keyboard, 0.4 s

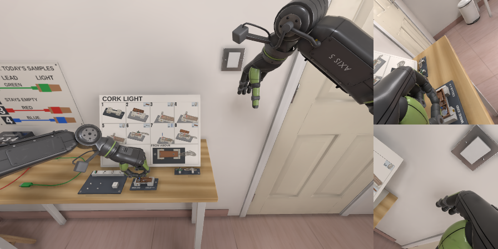R 194 165 441, 0 100 0, -2 0 100, 96, tips 15 -12 123, 21 106 124, 4 106 125, -13 107 122, -28 104 102. L -169 438 355, 14 99 1, -98 14 -10, 0, tips 18 -39 106, 20 -50 107, 6 -45 64, -10 -42 58, -22 -41 52. Base. Camera 1273, 0 52 86, 100 0 0

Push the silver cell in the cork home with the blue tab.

L> a1 f4 w1 q1 j1
